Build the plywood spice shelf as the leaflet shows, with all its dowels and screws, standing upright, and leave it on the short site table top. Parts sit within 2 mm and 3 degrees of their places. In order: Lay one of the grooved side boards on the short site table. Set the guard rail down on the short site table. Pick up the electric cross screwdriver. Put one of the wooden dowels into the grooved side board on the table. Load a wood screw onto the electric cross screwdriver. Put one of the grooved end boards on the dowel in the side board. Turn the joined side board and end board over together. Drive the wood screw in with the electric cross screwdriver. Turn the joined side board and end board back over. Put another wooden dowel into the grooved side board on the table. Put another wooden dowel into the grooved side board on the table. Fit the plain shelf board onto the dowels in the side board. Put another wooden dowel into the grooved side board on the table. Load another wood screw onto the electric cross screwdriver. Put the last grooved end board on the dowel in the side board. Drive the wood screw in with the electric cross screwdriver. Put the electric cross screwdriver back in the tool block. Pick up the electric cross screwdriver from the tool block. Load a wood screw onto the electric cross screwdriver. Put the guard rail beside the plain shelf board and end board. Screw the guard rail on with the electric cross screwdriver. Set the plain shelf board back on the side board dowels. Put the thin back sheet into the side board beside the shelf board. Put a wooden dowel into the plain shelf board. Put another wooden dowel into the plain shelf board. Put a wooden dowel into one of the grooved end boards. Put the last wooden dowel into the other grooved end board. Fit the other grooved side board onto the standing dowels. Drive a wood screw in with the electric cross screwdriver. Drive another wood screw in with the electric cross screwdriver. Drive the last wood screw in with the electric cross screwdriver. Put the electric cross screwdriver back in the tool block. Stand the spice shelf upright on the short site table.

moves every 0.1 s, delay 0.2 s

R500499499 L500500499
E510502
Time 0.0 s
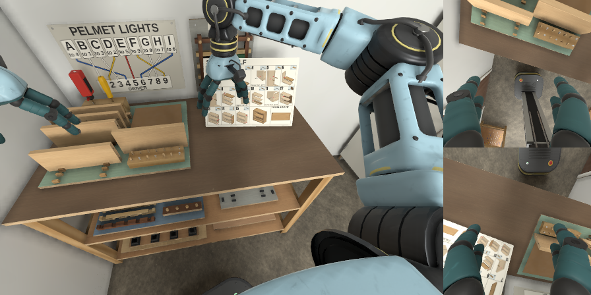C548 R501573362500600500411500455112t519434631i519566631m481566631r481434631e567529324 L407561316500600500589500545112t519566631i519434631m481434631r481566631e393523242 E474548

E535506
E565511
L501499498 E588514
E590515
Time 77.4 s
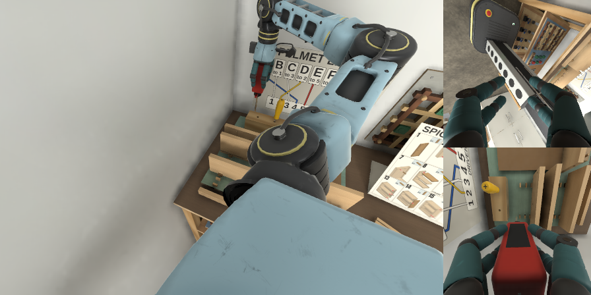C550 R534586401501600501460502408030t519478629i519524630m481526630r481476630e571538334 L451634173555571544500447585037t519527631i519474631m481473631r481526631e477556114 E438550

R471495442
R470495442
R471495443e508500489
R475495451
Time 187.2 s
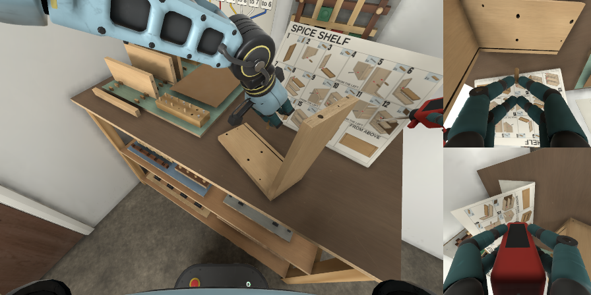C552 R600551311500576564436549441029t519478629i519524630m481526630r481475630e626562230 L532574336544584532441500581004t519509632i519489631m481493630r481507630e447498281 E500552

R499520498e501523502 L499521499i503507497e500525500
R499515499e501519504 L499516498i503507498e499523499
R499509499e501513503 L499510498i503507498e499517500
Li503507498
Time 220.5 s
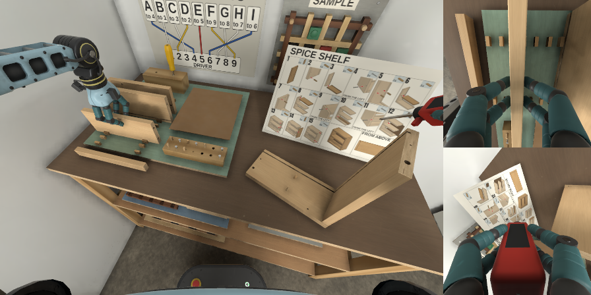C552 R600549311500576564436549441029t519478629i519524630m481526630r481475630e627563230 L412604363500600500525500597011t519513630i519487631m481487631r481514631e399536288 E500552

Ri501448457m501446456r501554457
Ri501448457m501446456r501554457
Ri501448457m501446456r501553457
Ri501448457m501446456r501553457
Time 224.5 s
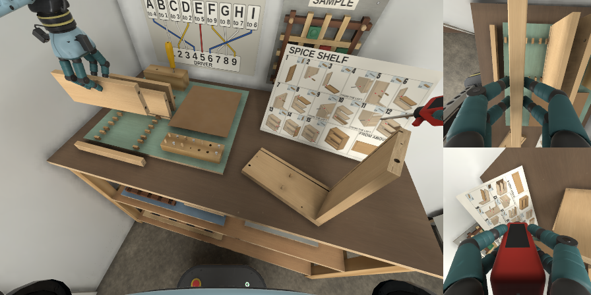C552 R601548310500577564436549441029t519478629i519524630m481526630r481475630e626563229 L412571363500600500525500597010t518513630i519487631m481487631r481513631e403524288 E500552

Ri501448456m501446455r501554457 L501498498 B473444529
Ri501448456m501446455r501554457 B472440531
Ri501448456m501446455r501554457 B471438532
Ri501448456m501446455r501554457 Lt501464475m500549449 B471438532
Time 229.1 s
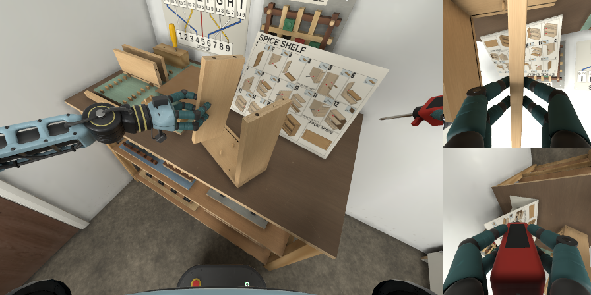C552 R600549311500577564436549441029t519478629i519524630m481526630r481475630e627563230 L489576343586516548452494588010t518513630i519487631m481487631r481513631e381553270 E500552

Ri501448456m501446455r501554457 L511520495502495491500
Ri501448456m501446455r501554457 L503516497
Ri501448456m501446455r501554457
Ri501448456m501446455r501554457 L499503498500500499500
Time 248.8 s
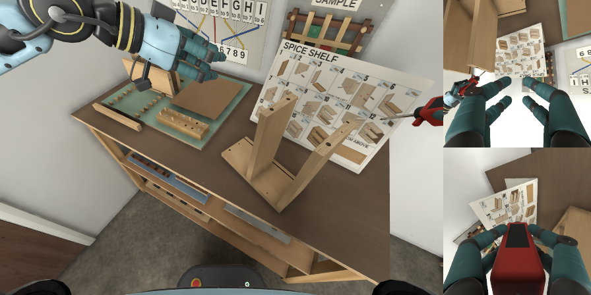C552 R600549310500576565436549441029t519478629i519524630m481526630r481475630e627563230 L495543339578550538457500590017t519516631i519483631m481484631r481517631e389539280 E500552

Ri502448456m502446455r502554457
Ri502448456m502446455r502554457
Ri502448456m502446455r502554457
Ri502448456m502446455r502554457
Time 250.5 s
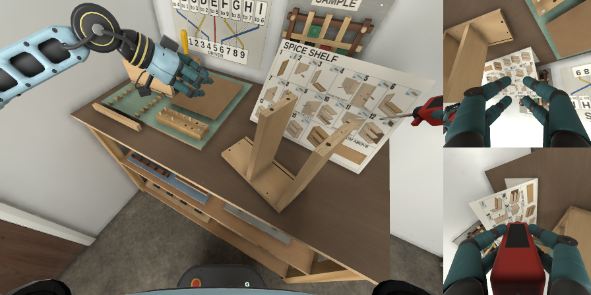C552 R600549311500576564436549441029t519478629i519524630m481526630r481475630e627563230 L487563352572563529463499593017t519516631i519483631m481484631r481516631e394545286 E500552

Ri502448456m502446455r502554457 L479553535496504513500
Ri502448456m502446455r502554457 L479553535496504513500
Ri502448456m502446455r502554457 L481552532497503511500
Ri502448456m502446455r502554457 L484550528498503510500
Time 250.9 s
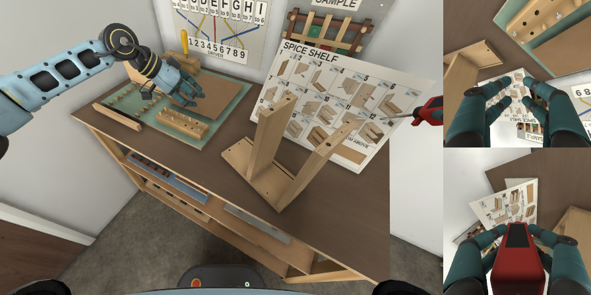C552 R600549311500576564436549441029t519478629i519524630m481526630r481475630e627563230 L480581365564574521468500595017t519516631i519483631m481484631r481516631e401550292 E500552

Ri502448456m502446455r502554457 L488542519499502507500
Ri502448456m502446455r502554457 L493531509
Ri502448456m502446455r502554457 L497518503
Rt499535482i502448456m502446455r502554457
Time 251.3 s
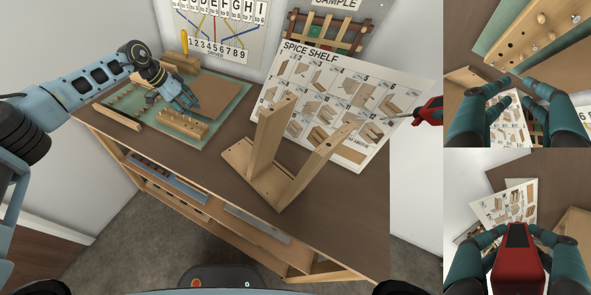C552 R600549311500576564436549441029t519478629i519524630m481526630r481475630e627563230 L473601376554583514474501596017t519516631i519483631m481484631r481516631e411555298 E500552

Ri502448456m502446455r502554457 L499502499
Ri502448456m502446455r502554457
Rt499535481i502448456m502446455r502554456
Ri502448456m502446455r502554456
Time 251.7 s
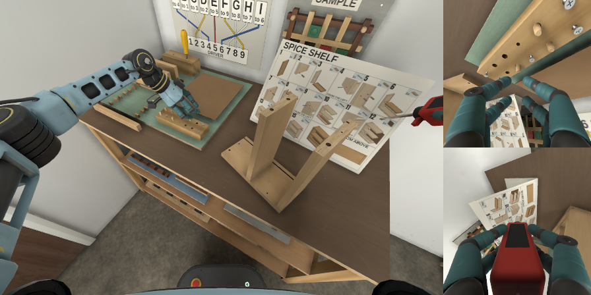C552 R600549311500576565436549441029t519478630i519523630m481526630r481475630e627563230 L473606377553584514474500596017t519516631i519483631m481484631r481516631e413557299 E500552

Ri502448456m502446455r502554456 L498503499
Ri502448456m502446455r502554456 L498509500500499501500
Ri502448456m502446455r502554456 L498514500
Ri502448456m502446455r502554456 L499515500
Ri502448456m502446455r502554456 L499511499
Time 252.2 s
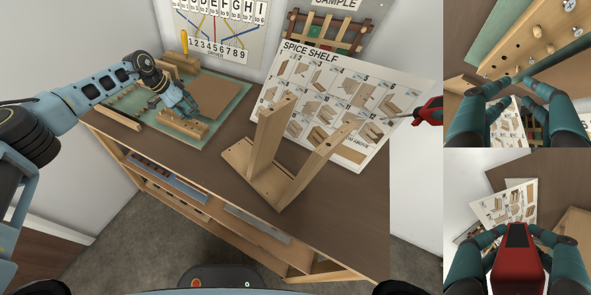C552 R600549311500576564436549441029t519478630i519523630m481526630r481475630e626563230 L473607377553584515473500596017t519516631i519483631m481484631r481516631e413557299 E500552

Ri502448456m502446455r502554456 L499506499
Ri502448456m502446455r502554456 L499501499500500500500
Ri502448456m502446455r502554456
Ri502448456m502446455r502554456 Li500501500
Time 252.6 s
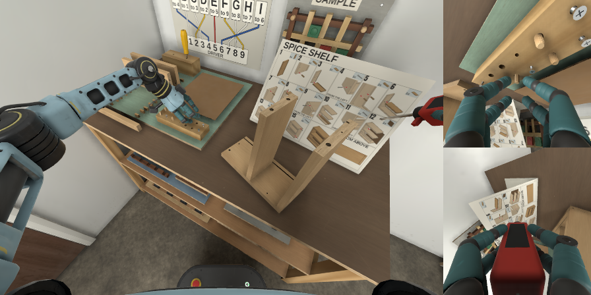C552 R600549311500576564436549441029t519478630i519523630m481526630r481475630e626563230 L472612377552584515473500596017t519516631i519483631m481484631r481516631e414559299 E500552

Ri502448456m502446455r502554456
Ri502448456m502446455r502554456 Lt500499500
Ri502448456m502446455r502554456 Lt500495500i500505500m500504500r500495500
Ri502448456m502446455r502554456
Ri502448456m502446455r502554456 Lt500495500i500505500r500495500
Ri502448456m502446455r502554456 Lt500495500i500505500m500504500r500495500
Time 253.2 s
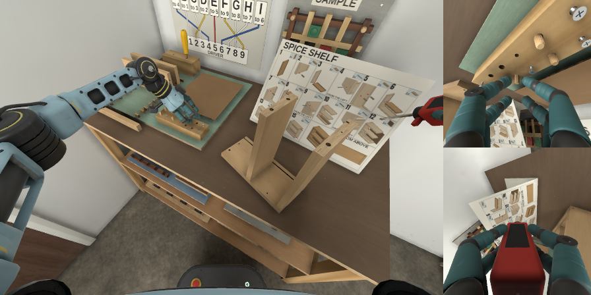C552 R600549311500576564436549441029t519478630i519523630m481526630r481475630e626563230 L472612378552584515473500596016t519516631i519484631m481484631r481516631e414559299 E500552

Ri502448456m502446455r502554456 Lt500495500i500505500m500504500r500495500
Ri502448456m502446455r502554456 Lt500501500i500501500r500495500
Ri502448456m502446455r502554456 Lt500501500m500504501r500495500
Ri502448456m502446455r502554456 Li500500499m500504500
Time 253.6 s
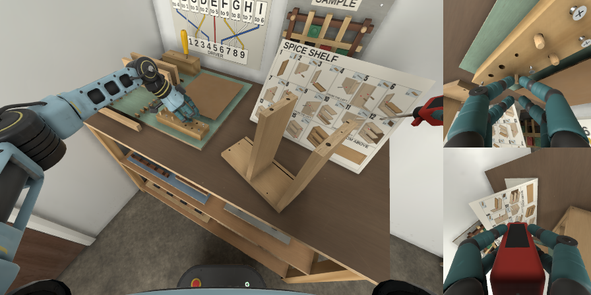C552 R600549311500576564436549441029t519478630i519523630m481526630r481475630e626563230 L472612378552584515473500596005t519510631i519489632m481489631r481509631e414559299 E500552

Ri502448456m502446455r502554456 Lm500504501
Ri502448456m502446455r502554456 Lt500498499i500504499m500502499r500497499
Ri502448456m502446455r502554456 Lt500494498i500509497m500507497r500492496
Ri502448456m502446455r502554456 Lt500493497i500512496m500509495r500489495
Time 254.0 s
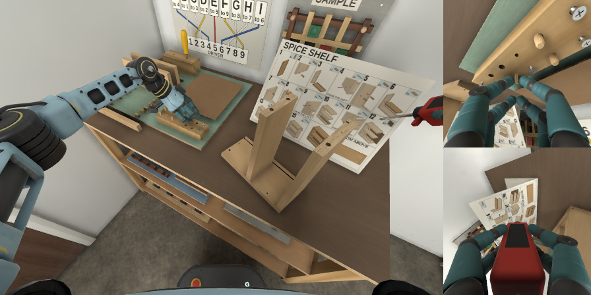C552 R600549311500576564436549441029t519478630i519523630m481526630r481475630e626563230 L472612378552584515473500596006t519511631i519489631m481492631r481506631e414559299 E500552

Ri502448456m502446455r502554456 Li500509497m500508496r500491496
Ri502448456m502446455r502554456 Lt500496499i500506498m500505498r500494498
Ri502448456m502446455r502554456 Lt500497499i500505498m500504498r500496498
Ri502448456m502446455r502554456
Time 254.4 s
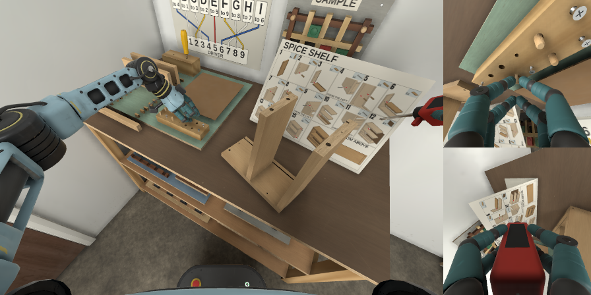C552 R600549311500576564436549441029t519478630i519523630m481526630r481475630e626563230 L472612378552584515473500596003t519510631i519490631m481493631r481505631e414559299 E500552

Ri502448456m502446455r502554456
Ri502448456m502446455r502554456 Lr500495498
Ri502448456m502446455r502554456
Ri502448456m502446455r502554456
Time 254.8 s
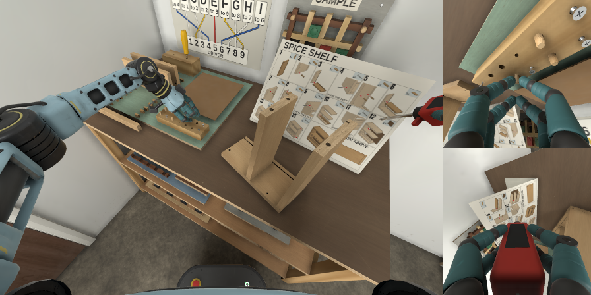C552 R600549311500576564436549441029t519478630i519523630m481526630r481475630e626563230 L472612378552584515473500596004t519510631i519490631m481492631r481505631e414559299 E500552

Ri502448456m502446455r502554456
Ri502448456m502446455r502554456
Ri502448456m502446455r502554456
Ri502448456m502446455r502554456 L499496498
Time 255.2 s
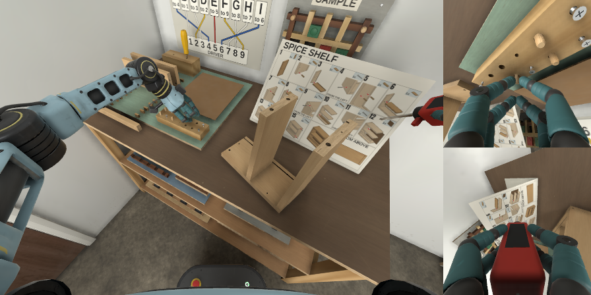C552 R600549311500576564436549441029t519478630i519523630m481526630r481475630e626563230 L472612378552584515473500596004t519510631i519490631m481492631r481505631e414559299 E500552

Ri502448456m502446455r502554456 L499491498
Ri502448456m502446455r502554456 L499485499
Ri502448456m502446455r502554456 L501478498
Ri502448456m502446455r502554456 L507471493499498502500
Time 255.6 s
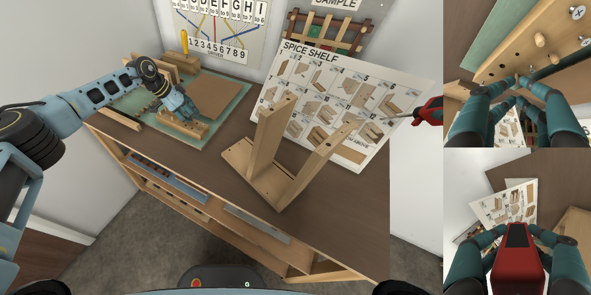C552 R600549311500576564436549441029t519478630i519523630m481526630r481475630e626563230 L472611377552584515473500596004t519510631i519490631m481492631r481505631e413558299 E500552

Ri502448456m502446455r502554456 L517467485497494504500e498477501
Ri502448456m502446455r502554456 L531473474496490507500
Ri502448456m502446455r502554456 L543482465496486508500
Ri502448456m502446455r502554456 L550494459498484506500t500495498i500508497m500506497r500493497
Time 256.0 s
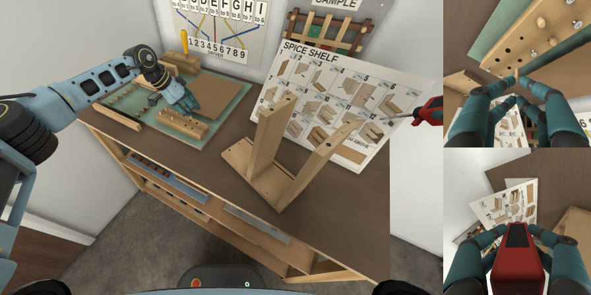C552 R600549311500576564436549441029t519478630i519523630m481526630r481475630e627563230 L475602376550585515470500595004t519510631i519490631m481492631r481505631e413553299 E500552

Ri502448456m502446455r502554456 L551502456500482503500m500508497
Ri502448456m502446455r502554456 L550509455503483498500t500494498i500510496m500508496r500491496
Ri502448456m502446455r502554456 L548515456504484495500m500509496r500491495
Ri502448456m502446455r502554456 L543522460504486492500
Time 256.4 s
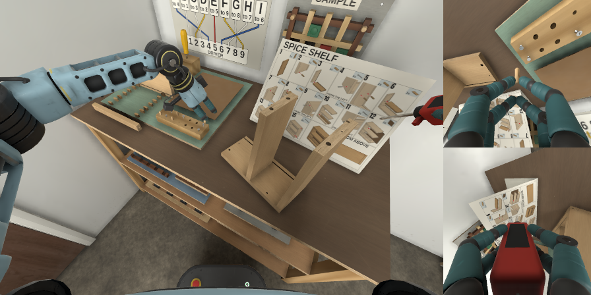C552 R600549311500576564436549441029t519478630i519523630m481526630r481475630e626562230 L489598365540589520456500590004t519510631i519490631m481492631r481505631e413546299 E500552

Ri502448456m502446455r502554456 L535526466504489492500t500494497
Ri502448456m502446455r502554456 L521526478502493494500
Ri502448456m502446455r502554456 L509520489501497496500t500494498r500492497
Ri502448456m502446455r502554456 L501512496t500497499i500506497m500505498r500495498
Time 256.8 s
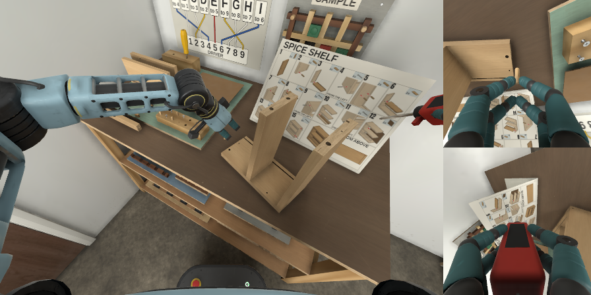C552 R600549311500576564436549441029t519478630i519523630m481526630r481475630e626562230 L506605351540585533438499579003t519510631i519490631m481493631r481504630e416545300 E500552

Ri502448456m502446455r502554456 Lm500504498r500496498
Ri502448456m502446455r502554456 Li500505498
Ri502448456m502446455r502554456
Ri502448456m502446455r502554456
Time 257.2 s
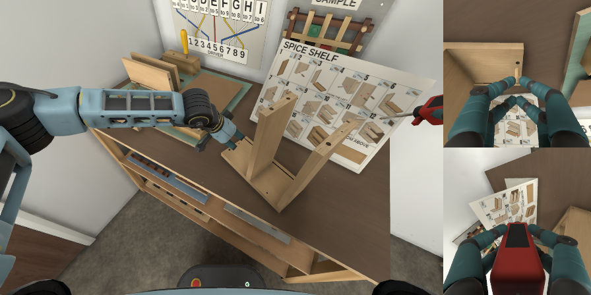C552 R600549311500576564436549441029t519478630i519523630m481526630r481475630e626562230 L509610348542584535436500577004t519510631i519490631m481493631r481505631e416548301 E500552

Ri502448456m502446455r502554456 L498501499
Ri502448456m502446455r502554456 L498505499502500500500
Ri502448456m502446455r502554456 L498509498503500501500
Ri502448456m502446455r502554456 L498509498
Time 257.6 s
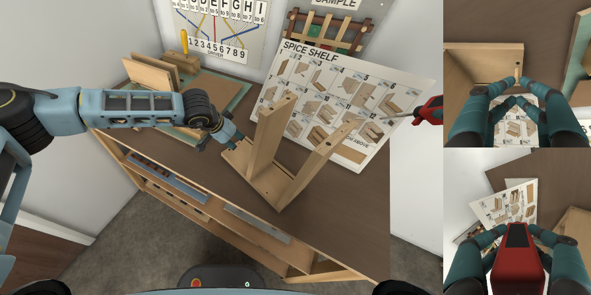C552 R600549311500576564436549441029t519478630i519523630m481526630r481475630e626562230 L509610348542584535436500577004t519510631i519490631m481492631r481505631e416548301 E500552

Ri502448456m502446455r502554456 L498507498
Ri502448456m502446455r502554456
Ri502448456m502446455r502554456 L499501499
Ri502448456m502446455r502554456
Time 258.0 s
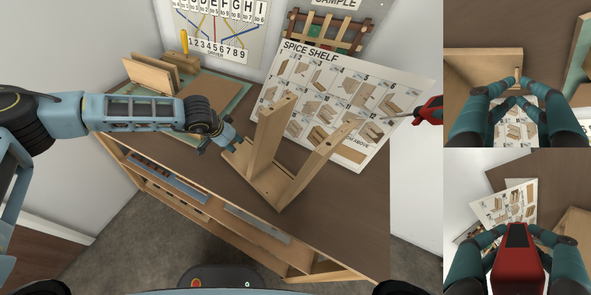C552 R600549311500576564436549441029t519478630i519523630m481526630r481475630e626562230 L509613348541583537436498577004t519510631i519490631m481492631r481505631e416549301 E500552

Ri502448456m502446455r502554456
Ri502448456m502446455r502554456
Ri502448456m502446455r502554456 L499500499
Ri502448456m502446455r502554456 L499501499
Ri502448456m502446455r502554456
Ri502448456m502446455r502554456 L499501499
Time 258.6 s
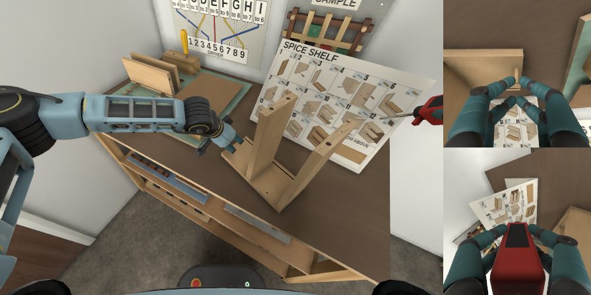C552 R600549311500576564436549441029t519478630i519523630m481526630r481475630e626562230 L509614348541583537436498577004t519510631i519490631m481492631r481505631e417549301 E500552

Ri502448456m502446455r502554456
Ri502448456m502446455r502554456
Ri502448456m502446455r502554456
Ri502448456m502446455r502554456 Li500507497m500505498r500494498
Ri502448456m502446455r502554456 Lt500498499i500505498m500504498r500496498
Ri502448456m502446455r502554457 Lt500499500i500501500m500501500r500499500
Ri502448456m502446455r502554457 Lt500501500i500498500m500498500r500502500
Ri502448456m502446455r502554456 Lt500504500i500496500m500496500r500504500
Ri502448456m502446455r502554456 Lt500507500i500493500m500493500r500509500
Ri502448456m502446455r502554456 Lr500510500
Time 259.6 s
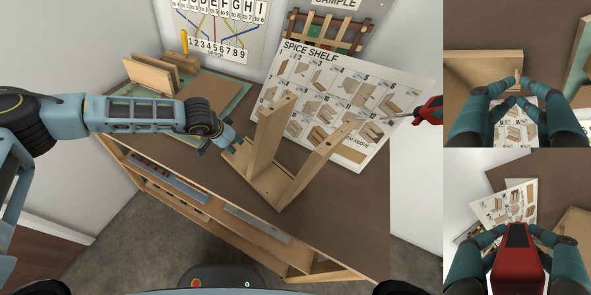C552 R600549311500576564436549441029t519478630i519523630m481526630r481475630e626562230 L509615348541583537436497577005t519511631i519490631m481491631r481506631e417549301 E500552

Ri502448456m502446455r502554457 Lt500503500i500496500m500495500
Ri502448456m502446455r502554457 Li500499500
Ri502448456m502446455r502554456 L499496499
Ri502448456m502446455r502554456 L499487499
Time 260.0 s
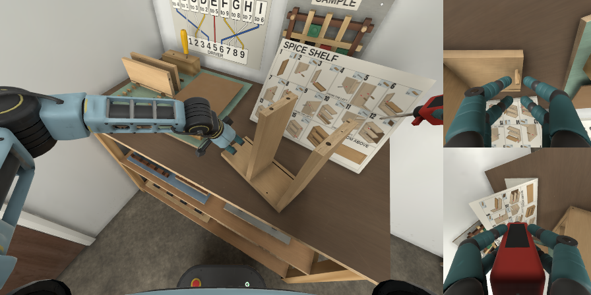C552 R600549311500576564436549441029t519478630i519523630m481526630r481475630e626562230 L509615348541583537436498577018t519517631i519483631m481485631r481515631e417549301 E500552

Ri502448456m502446455r502554456 L498481500501500498500e496490498
Ri502448456m502446455r502554457 L495483503503499495500
Ri502448456m502446455r502554457 L491491505505498492500
Ri502448456m502446455r502554456 L490498507506497490500
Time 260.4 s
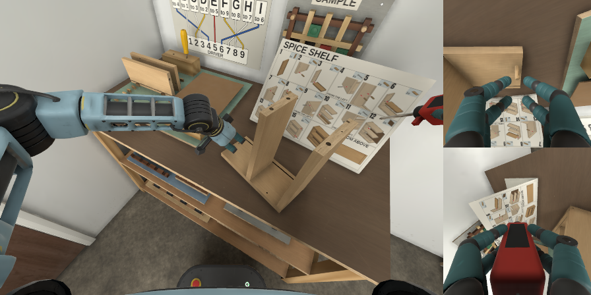C552 R600549311500576564436549441029t519478630i519523630m481526630r481475630e626562230 L509611348542583537436498577018t519517631i519483631m481484631r481516631e416548300 E500552

Ri502448456m502446455r502554456 L490503506506497491500
Ri502448456m502446455r502554456 L494507503
Ri502448456m502446455r502554457 L497508501502499497500
Ri502448456m502446455r502554457 L499510500
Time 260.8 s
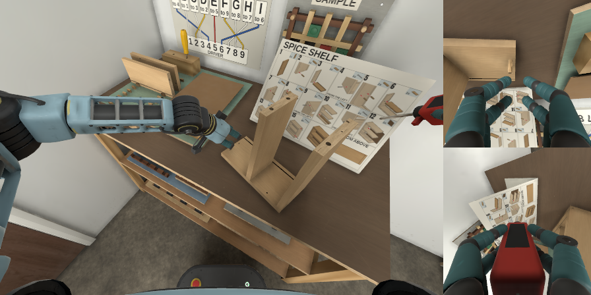C552 R600549311499576564436549441029t519478630i519523630m481526630r481475630e627562230 L506610350548576543434499575018t519517631i519483631m481484631r481516631e411549298 E500552

Ri502448456m502446455r502554457 L499510500
Ri502448456m502446455r502554456 L499512500
Ri502448456m502446455r502554456 L499513500
Ri502448456m502446455r502554456 L499513500
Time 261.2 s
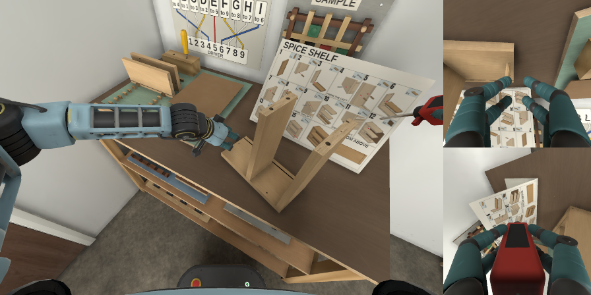C552 R600549311499576565436549441029t519478630i519523630m481526630r481475630e626562231 L506612351550574545433500574017t519517631i519484631m481484631r481516631e410552298 E500552

Ri502448456m502446455r502554457 L498512501
Ri502448456m502446455r502554457 L498511501i500498502
Ri502448456m502446455r502554457
Ri502448456m502446455r502554456 Li500497503
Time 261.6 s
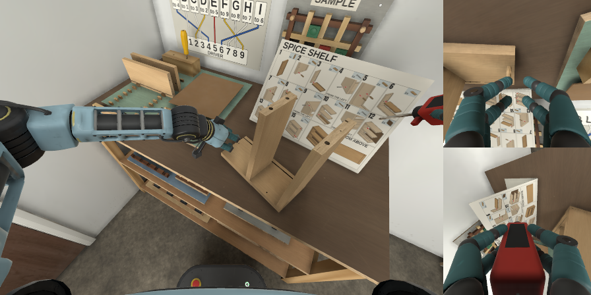C552 R600549311500576565436549441029t519478630i519523630m481526630r481475630e626562231 L506614352551574545433501574016t519517631i519485629m481484631r481516631e410554299 E500552

Ri502448456m502446455r502554456 Li500496503
Ri502448456m502446455r502554457
Ri502448456m502446455r502554457
Ri502448456m502446455r502554457 Li500495504
Ri502448456m502446455r502554456 L497508501
Ri502448456m502446455r502554456 L496503502501501502500i500494504
Ri502448456m502446455r502554457 L496495502e501490501
Ri502448456m502446455r502554457 L496480502501500502500e498484499
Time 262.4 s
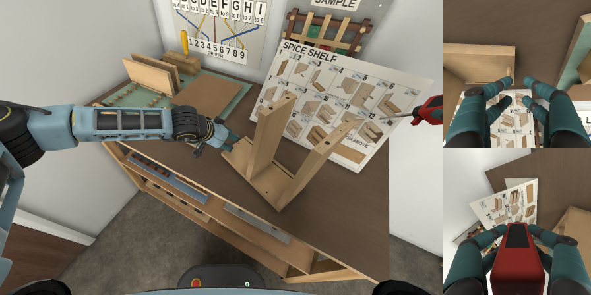C552 R600549311500576565436549441029t519478630i519523630m481526630r481475630e626562231 L506614352551574545433501574016t519517631i519485631m481484631r481516631e410554299 E500552

Ri502448456m502446455r502554457 L498463501e499477499
Ri502448456m502446455r502554456 L499448499501500501500i500501499
Ri502448456m502446455r502554456 L499444498i500503498
Ri502448456m502446455r502554457 L499451498
